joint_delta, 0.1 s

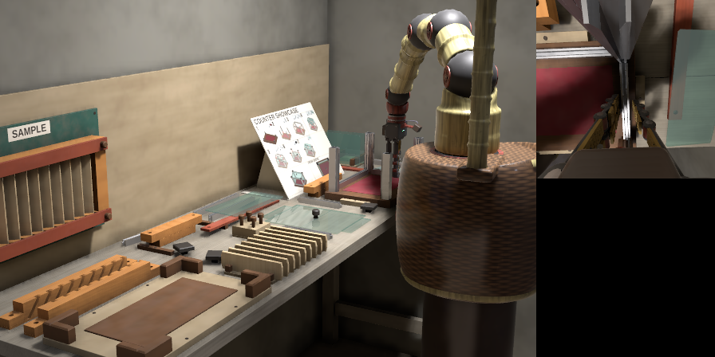R joints 61 63 20 46 1 49 -56, 405 -683 899, 1 0 -100, -10 -99 0, 28. Torso joints 397. Base. Camera -315 1939 1556, 41 -88 -25, -91 -42 -1

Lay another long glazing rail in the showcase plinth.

R500488501507501503500501 B500500500
